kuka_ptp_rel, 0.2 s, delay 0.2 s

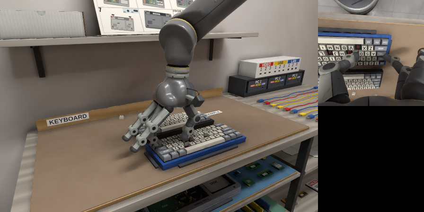R joints 63 38 64 121 -56 55 -57, 510 -62 66, 4 7 -100, 38 92 7, 68, tips 0 -45 172, 30 124 157, 0 46 176, -30 125 157. Torso joints 687. Base. Camera 203 349 352, 61 -71 -35, -76 -65 -2

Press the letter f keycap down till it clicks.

PTP_REL {A1 0.96, A2 -0.97, A3 1.52, A4 -0.69, A5 1.12, A6 1.84, A7 -1.56}
GRIP(49.4)
SET_thumb({thumb_x 0.0, thumb_y 11.6, thumb_z -12.9})
SET_middle({middle_x 0.0, middle_y -10.7, middle_z -13.6})
